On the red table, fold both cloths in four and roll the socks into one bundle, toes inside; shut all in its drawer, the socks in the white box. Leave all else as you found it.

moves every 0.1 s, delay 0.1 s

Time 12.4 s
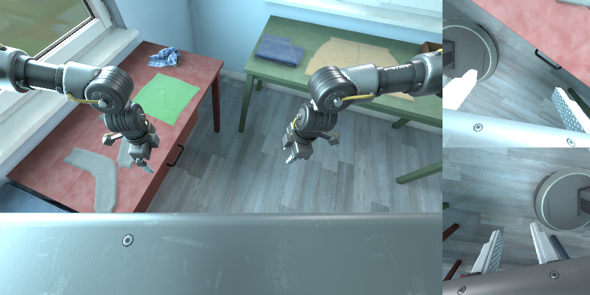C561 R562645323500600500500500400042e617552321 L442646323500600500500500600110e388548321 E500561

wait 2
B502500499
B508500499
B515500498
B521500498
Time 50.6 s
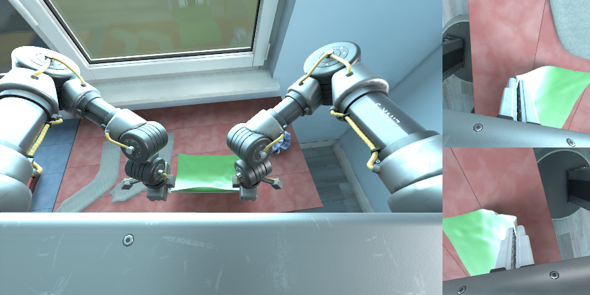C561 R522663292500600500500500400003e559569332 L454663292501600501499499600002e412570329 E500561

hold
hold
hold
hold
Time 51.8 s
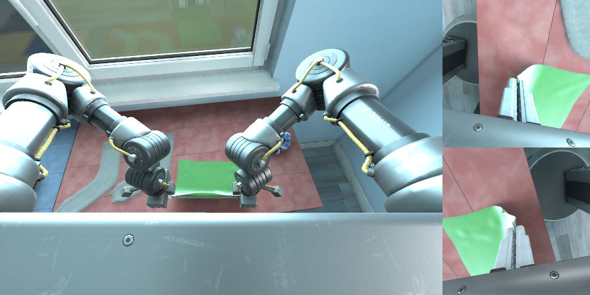C561 R522664293500600500500500400003e560569333 L454664293500600501500499600002e411569329 E500561

R500507540500503500500 L499507546
R501511539 L500511544500502500500
R501516537500501500500 L500516540e490500497
R502520534500501500500 L501520536e496505498
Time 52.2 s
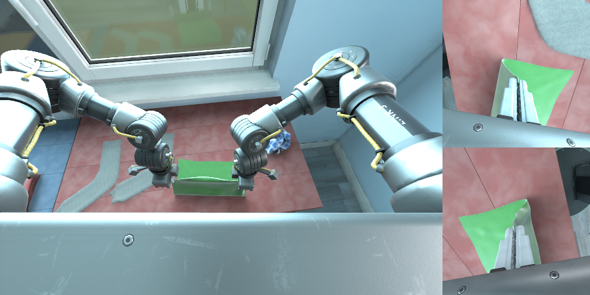C561 R522668308500600500497500400003e569569332 L454668311500600500503500600002e404567327 E500561

R502524533 L501524533e500510498
R502526533 L501526532e502513498
R502524530 L501524529e506512499
R501523527 L501523527e508511500
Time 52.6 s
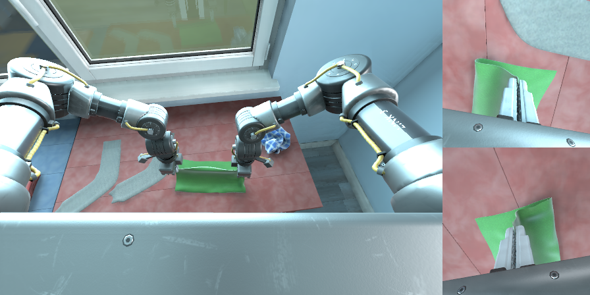C561 R522678322500600499496499400003e571573331 L455678324500600500503500600002e406572326 E500561

R501520522 L500520523e508510500
R501520519 L500520519e507511499
R501518518 L501519517e508510499
R501516517 L500517516
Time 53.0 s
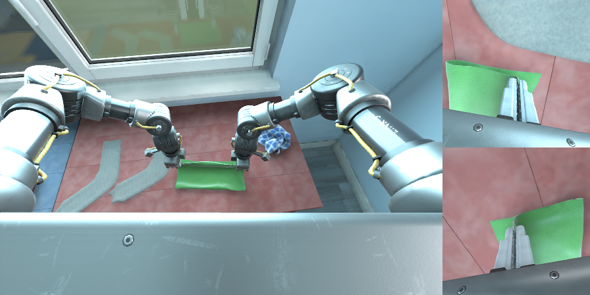C561 R523686331500600500496500400003e570578330 L455686333500600500503500600002e409576326 E500561

R501511511 L500511511
hold
hold
hold
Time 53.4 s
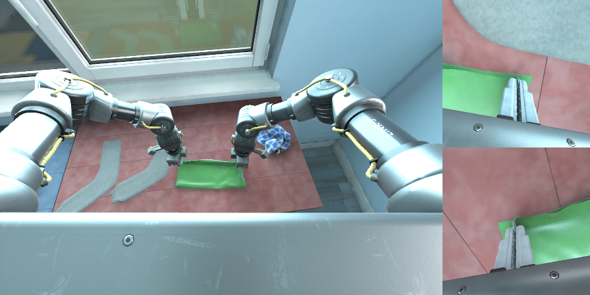C561 R523689334500600500496500400003e569579330 L455689336500600500503500600002e411578326 E500561

hold
R501501500500500500529 L500500501500500500530
hold
hold
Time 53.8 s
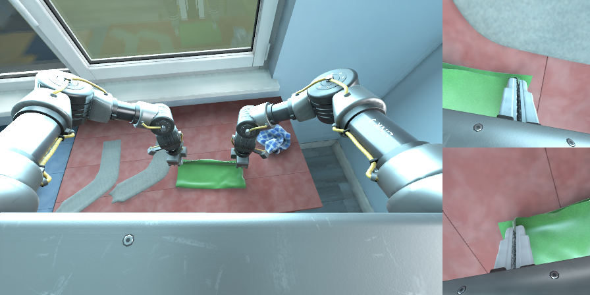C561 R523689334500600500496500400016e569579330 L455689336500600500503500600012e411578326 E500561

R500501499
hold
hold
R500489500 L500489499
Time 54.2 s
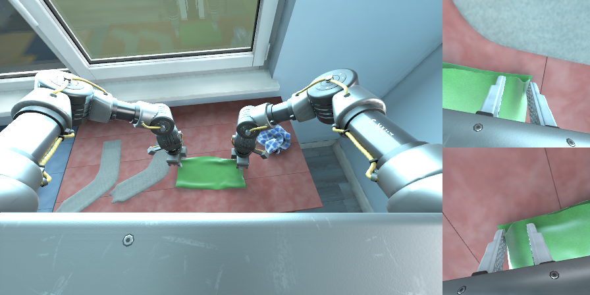C561 R523689333500600500496500400032e569579330 L455689336500600500503500600032e411578326 E500561

R500470500e505478507 L501470499500501500500
R507459499e513468509 L509459499500506500500
R519461495e523468507 L523462497499516500500
R532470491500499500500 L539471495499525500503
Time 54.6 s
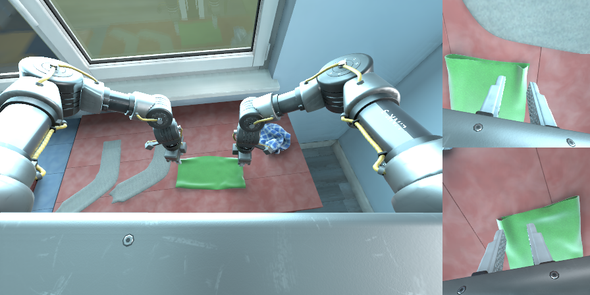C561 R528674332500600500497500400032e576568333 L462674335500600500518500598032e412568329 E500561

R541480490 L551480494500533500500
R546486490 L556486493500537501500e554488511
R547488489499499500500 L558488493500538501500e558488508
R545488488 L557488493500538500503e558488504
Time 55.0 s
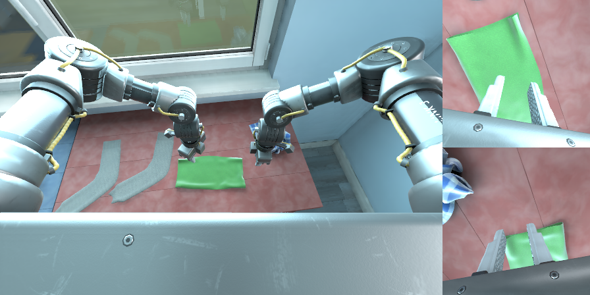C561 R543668328500600500498500400032e592562330 L481668333500600500560500580035e431563333 E500561

R545487488 L557489493500538499500e558488500
R544487489500499500500e547490481 L556489493500538500500e557487497
R545488489e550496476 L556488493500538500500e553493493
R546488488500499499500e549496473 L557488492500538500504e549499490
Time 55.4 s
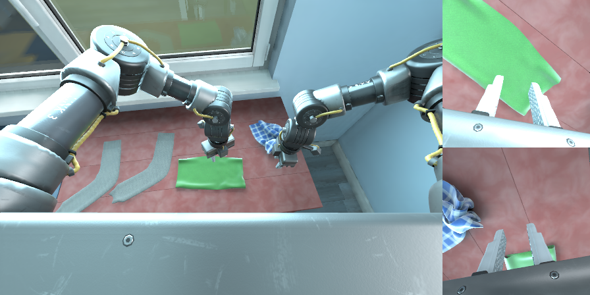C561 R562663324499600500499500400032e613558323 L505664330500600500593500537038e455558332 E500561

R547487488500499499500e545489472 L558488493500538500500e548504486
R535490491 L544491494500529500500e534506488
R517495495 L523495496500515499500
hold
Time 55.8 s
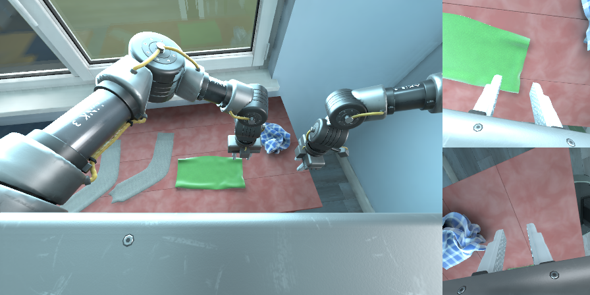C561 R576659320500600501500501400032e626554314 L522659328500600500600500497042e469560329 E500561

hold
R498500501
hold
hold
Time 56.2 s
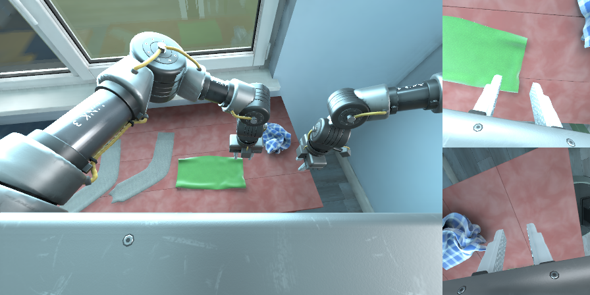C561 R577658320500600500500500400032e627554314 L523660328500600500600500497042e470560328 E500561

R502500499
L500500500
R500500500
hold
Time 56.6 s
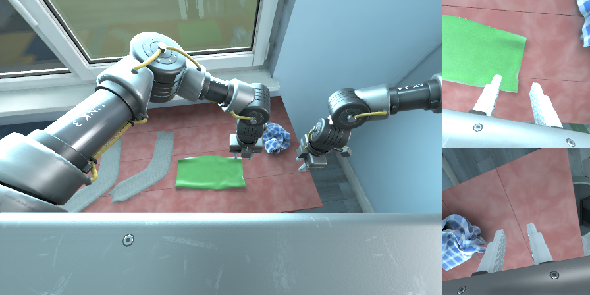C561 R577658320500600500500500400032e627554314 L523660328500600500600500497042e470560328 E500561

hold
hold
L500518496500501502500e505519494
L499538492500501503500e509537489
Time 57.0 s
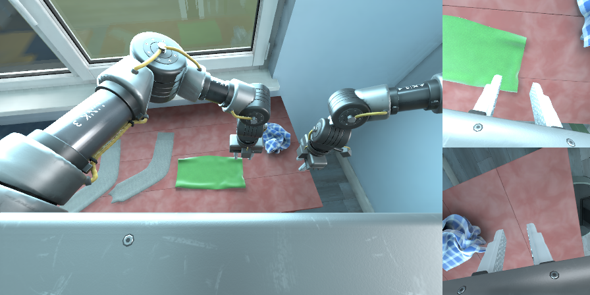C561 R577659320500600500500500400032e627554314 L522662328499600500600501497042e470562328 E500561

L499548488500500504500e509547484
L499547489501500504500e511544482
L500545489501500504500e512543478
L499542491501501503500e512536479
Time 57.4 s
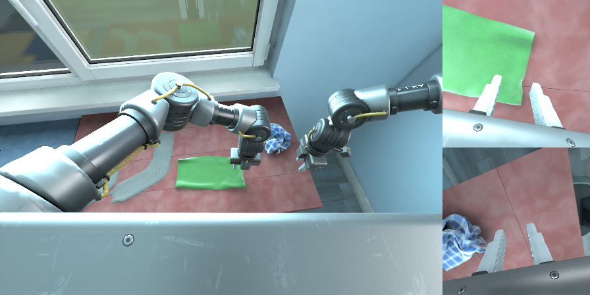C561 R577659320500600500500500400032e627554314 L522682323494600500600506496042e475581320 E500561

L499532494e508529483
L499523498501500501500e503522487
L500512499e501512492
L500505500500500500460
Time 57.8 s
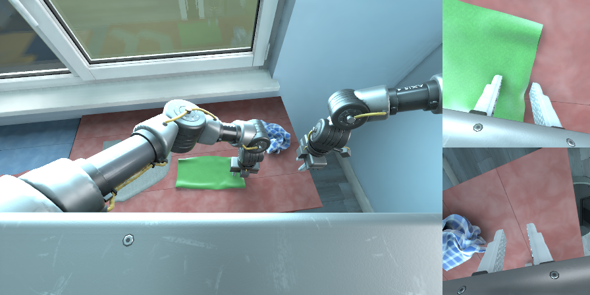C561 R577659320500600500500500400032e627554314 L522691322492600501600508496041e477590315 E500561

L500505500500500500460
L500505500500500501460
L499505500500500501460
hold
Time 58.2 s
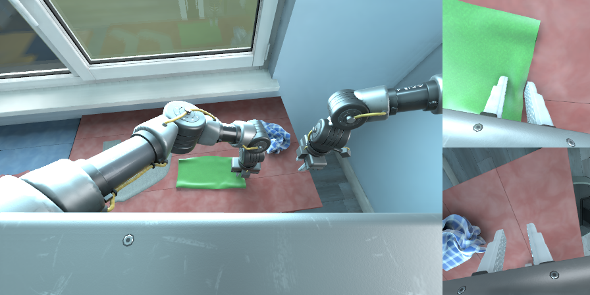C561 R577659320500600500500500400032e626554314 L523691322493600501600507496014e476590315 E500561

R498499500500499500500
R497499501 L494503500499500500500
L490493500499500492500e462505515
L487480501499500483500e428504527
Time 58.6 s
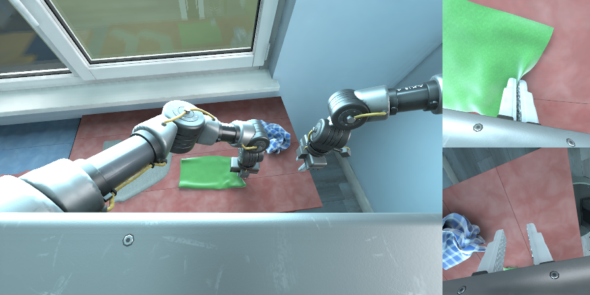C561 R577659320500600500501500400032e626554314 L521691322496600500600504496002e471591317 E500561

R500500500 L488477502500500483500
L493485501499500490500
hold
hold
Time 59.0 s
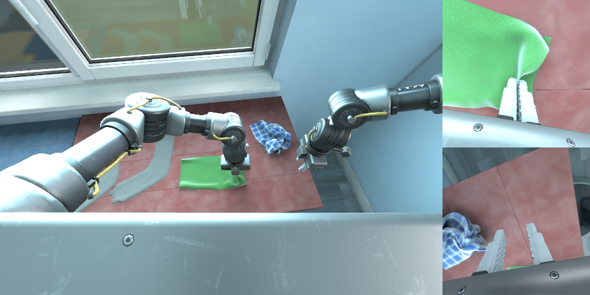C561 R577659320500600500501500400032e627554314 L519684322512599499599488496002e455590323 E500561

R503501500
hold
hold
L497500500
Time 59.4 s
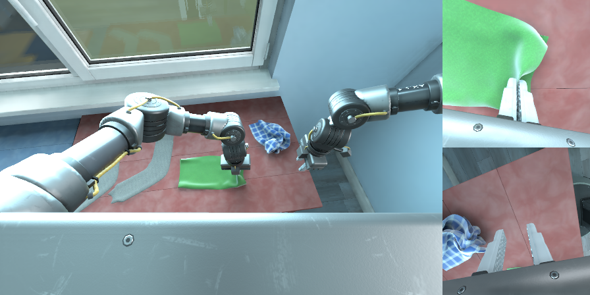C561 R577659320500600500501500400032e627554313 L518684322512599499599488496002e454590323 E500561

L497500500
L498500501
hold
hold
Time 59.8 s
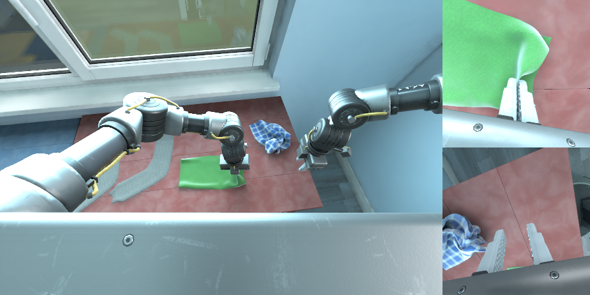C561 R577659320500600500501500400032e627554314 L517684322512599499599488496002e453590323 E500561

hold
hold
L503504499501500505500
L507509499501500510500
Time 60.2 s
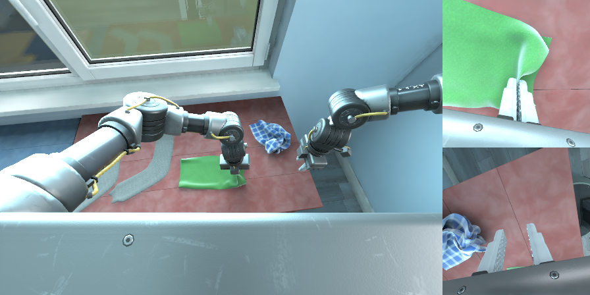C561 R577659320500600500501500400032e627554314 L518685322510600500599490496002e456590322 E500561

L509511499501500513500
L508509499501500512540
L505505499501500508540
L501502500500500503540
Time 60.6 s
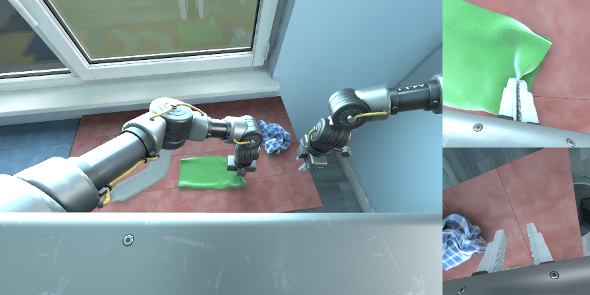C561 R577659320500600500501500400032e626554314 L521688322494600500600506496015e471590317 E500561

L499500501500500500533
hold
L500500500
hold
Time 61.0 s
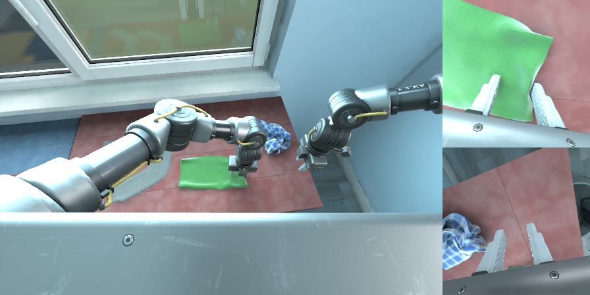C561 R577659320500600500501500400032e627554313 L521689322494600500600506496048e472590317 E500561

hold
hold
hold
hold
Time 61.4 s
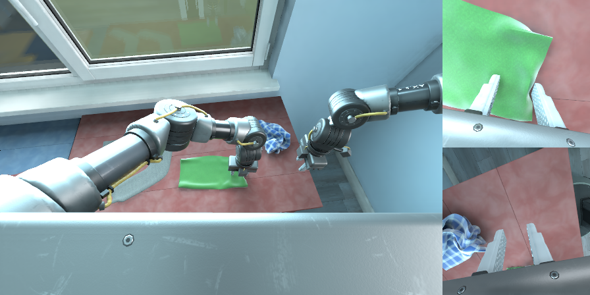C561 R577659320500600500501500400032e627554314 L521689322494600500600506496048e472590317 E500561

hold
L501500499
hold
L501500500
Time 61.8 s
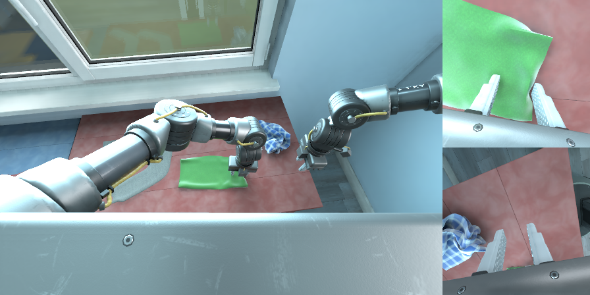C561 R577659320500600500501500400032e627554314 L521689322494600500600506496048e472591317 E500561

hold
hold
hold
L499506502500500499506
L499511504
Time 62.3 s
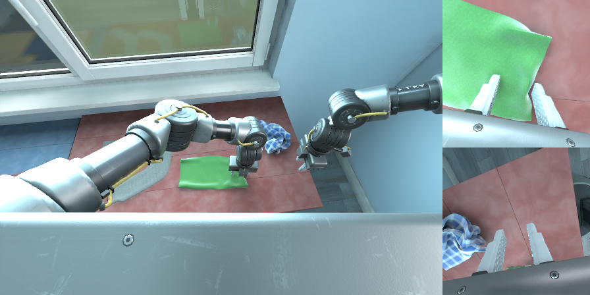C561 R577659320500600500501500400032e627554314 L521689322495600500600505496048e472591316 E500561

L499509504500500499500
L499504502500500499494
L497504501500499500490
L495504501500499501490
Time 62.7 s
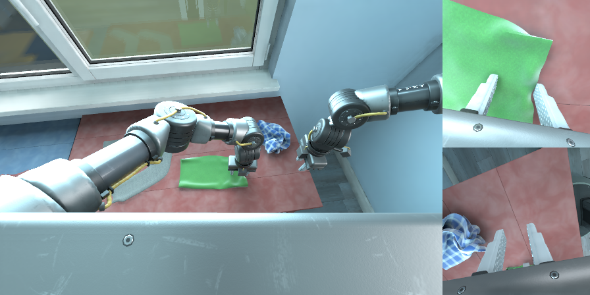C561 R577659320500600500501500400032e627554314 L521691324497600501600503496051e471592317 E500561

L493504501500500501490
L492504500500500501490
L491504500499500501490
L492504500499500501490
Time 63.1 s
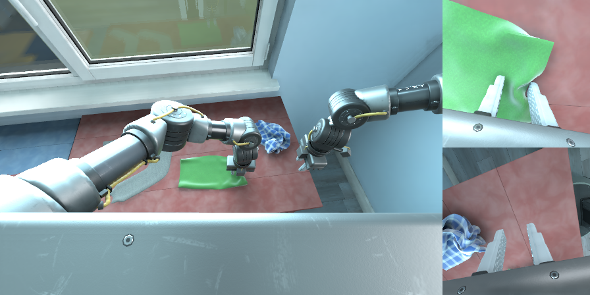C561 R577659320500600500501500400032e627554314 L519691324497600501600503496033e469592318 E500561

L492504500500500501490
L492504500500500501490
L492504500499500501490
L493504500499499501492
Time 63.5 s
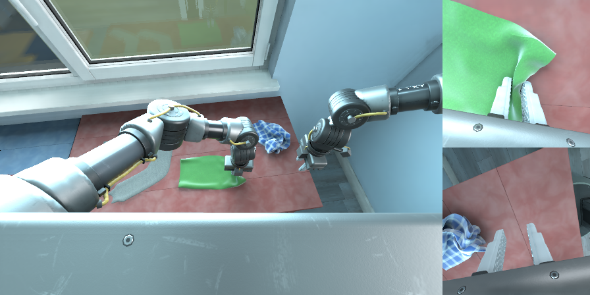C561 R577659320500600500501500400032e627554314 L517691324497600501600503496013e467592318 E500561

L494504500500499501493
L496504500500500501495
hold
L497501499500500499500
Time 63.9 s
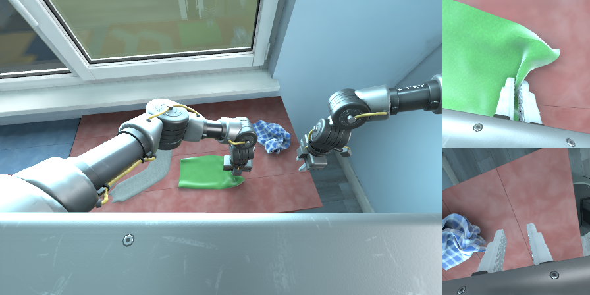C561 R577659320500600500501500400032e627554314 L516691324496600501600504496007e467592318 E500561

L491489500499500491500
L488477500499500485500
L490478501499500487500
hold
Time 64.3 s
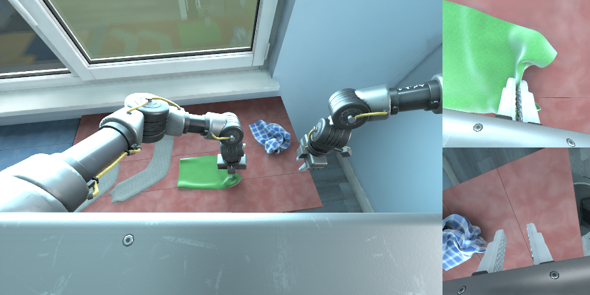C561 R577659320500600500501500400032e628554313 L513684323512599500599488496004e451590323 E500561

hold
hold
L501500500
hold
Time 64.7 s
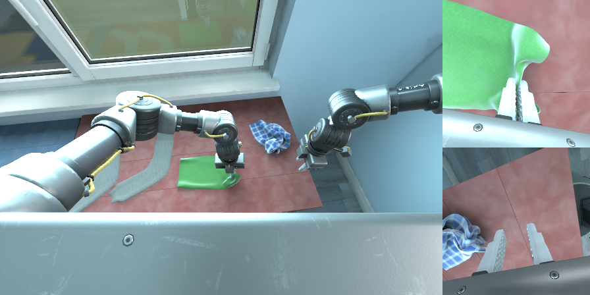C561 R577659320500600500501500400032e626554314 L513684323512599499599488496004e448590324 E500561

hold
L497499500
hold
hold
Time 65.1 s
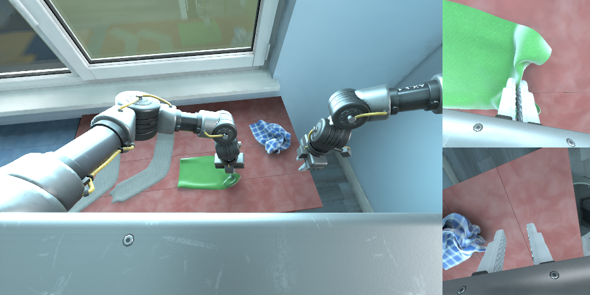C561 R577659320500600500501500400032e627554314 L512684323512599499599488496004e449590324 E500561

hold
hold
hold
hold
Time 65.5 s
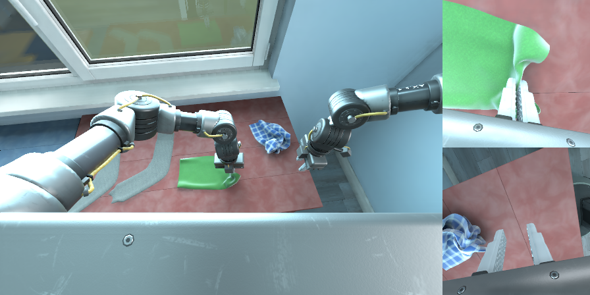C561 R577659320500600500501500400032e627554313 L512684323512599499599488496004e449590324 E500561

L498500500500500498500
L487497500500500488500
L475492500499500478500
L467488500498500472500
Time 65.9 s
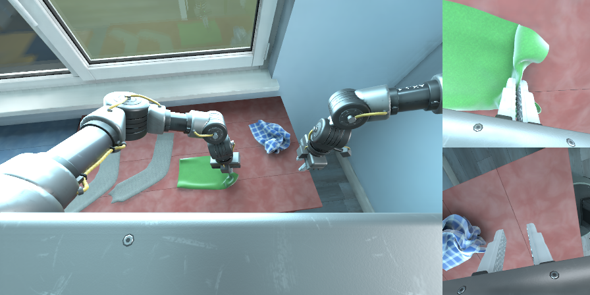C561 R577659320500600500501500400032e626554313 L507683323526596499596474496004e431592324 E500561

L464487499498500471500
L463489499499499473500e413506468
L462493499500500476500
L461498500500500480500
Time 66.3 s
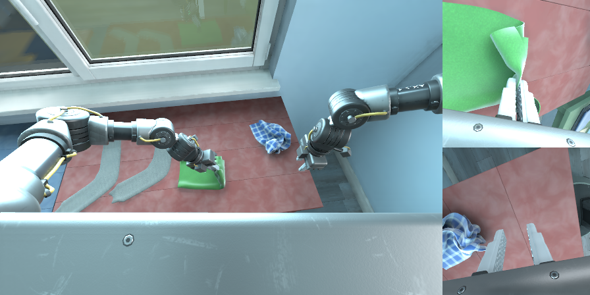C561 R577659320500600500501500400032e627554314 L493678323559580498580441497004e398594312 E500561

L457503501500500484500
L457507501500500488500
L457511500499500490500
L459516499499500494500
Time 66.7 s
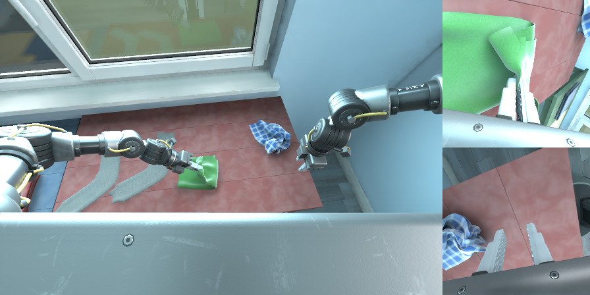C561 R577659320500600500501500400032e627554314 L476681323573568497568427497004e381595300 E500561

L463519500500500497500
L478514500
L491506500
hold
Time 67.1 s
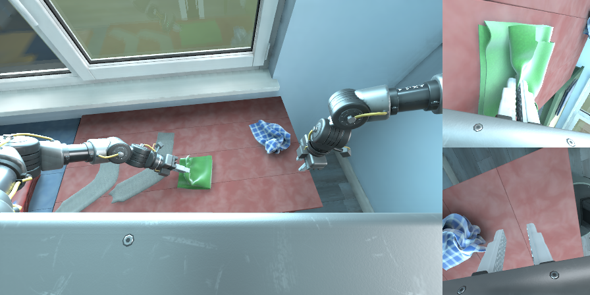C561 R577659320500600500501500400032e627554314 L465686323575566497566425497004e378596296 E500561

hold
hold
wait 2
L502499500
L503499500
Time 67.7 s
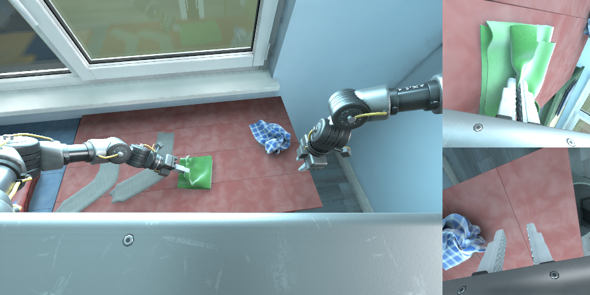C561 R577659320500600500501500400032e627554314 L465686323575566497566425497004e378596296 E500561

hold
hold
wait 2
L500500499500500500518
hold
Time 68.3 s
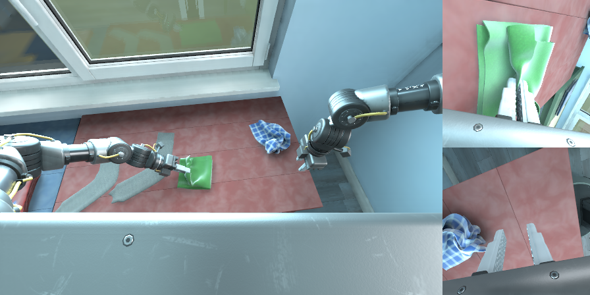C561 R577659320500600500501500400032e627554314 L466686323575566497566425497004e378596296 E500561

hold
hold
L496499500
L483495501500500501500
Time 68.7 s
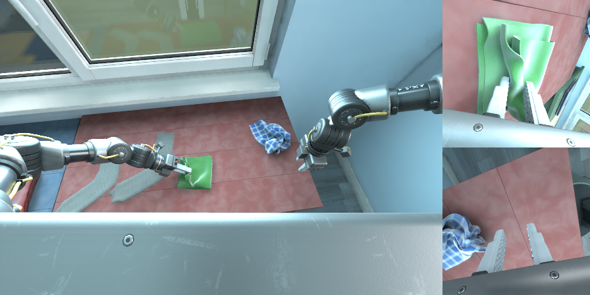C561 R577659320500600500501500400032e627554314 L465686323575566497566425497022e377596296 E500561

L472487502500500504500
L472477501500500515500e482467505
L479467500501500525500e490459517
R500500500 L485460500501499533500e503455530
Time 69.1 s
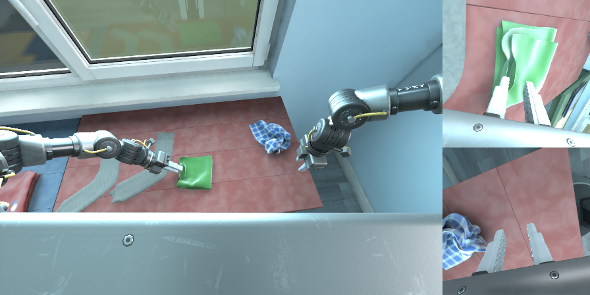C561 R577659320500600500501500400032e627554314 L456678324561579498579439497022e372584298 E500561

R499501503500498500500 L486460500500496535500
R495501508500492500500 L485467501498488530500
R489500514500485500504 L482477501496479522500
R484500518500480500500 L479488499494470513500
